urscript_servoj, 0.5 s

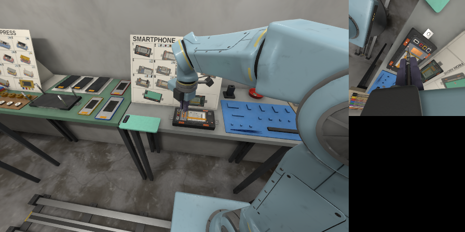R joints -20 3 14 104 -26 86 -128, 381 208 99, 0 0 -100, 68 73 0, 7. Torso joints 258. Base. Head 8 46. Camera 19 196 426, 69 10 -72, 14 -99 0
servoj([-0.3490, 0.0606, 0.2381, 1.8175, -0.4520, 1.5008, -2.2369])
rq_move(230)
set_torso([0.258])
set_base([0.000, 0.000, 0.0000])
set_head([0.1405, 0.8022])

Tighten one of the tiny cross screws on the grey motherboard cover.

servoj([-0.3802, 0.0647, 0.2133, 1.8294, -0.4421, 1.4787, -1.4708])
rq_move(253)
set_base([0.000, 0.000, 0.0001])
